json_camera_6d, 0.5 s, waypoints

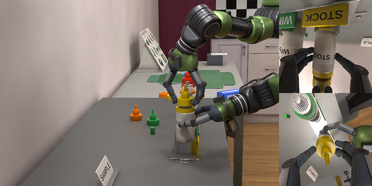R 135 18 1243, 8 97 22, 87 4 -49, 48, tips 0 -33 145, 12 32 147, -12 33 147. L 143 84 1253, -82 29 49, -44 23 -87, 50, tips 0 31 145, 12 -36 147, -12 -37 147. Base. Camera 483, -3 -97 -23
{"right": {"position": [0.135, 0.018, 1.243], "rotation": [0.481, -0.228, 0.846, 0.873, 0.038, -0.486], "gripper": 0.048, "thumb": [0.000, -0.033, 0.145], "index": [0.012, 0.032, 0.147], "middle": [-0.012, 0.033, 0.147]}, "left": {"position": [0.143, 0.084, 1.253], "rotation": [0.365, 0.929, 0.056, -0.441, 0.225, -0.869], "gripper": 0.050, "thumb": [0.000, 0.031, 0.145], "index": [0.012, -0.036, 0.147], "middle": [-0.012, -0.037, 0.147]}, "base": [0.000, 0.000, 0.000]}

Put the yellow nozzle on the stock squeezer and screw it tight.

{"right": {"position": [0.134, 0.017, 1.243], "rotation": [-0.409, -0.206, 0.889, 0.910, -0.164, 0.381], "gripper": 0.040, "thumb": [0.000, -0.029, 0.146], "index": [0.012, 0.029, 0.147], "middle": [-0.012, 0.028, 0.147]}, "left": {"position": [0.143, 0.085, 1.253], "rotation": [0.358, 0.933, 0.041, -0.484, 0.222, -0.846], "gripper": 0.035, "thumb": [0.000, 0.019, 0.142], "index": [0.012, -0.025, 0.145], "middle": [-0.012, -0.027, 0.145]}, "base": [0.000, 0.000, 0.000]}
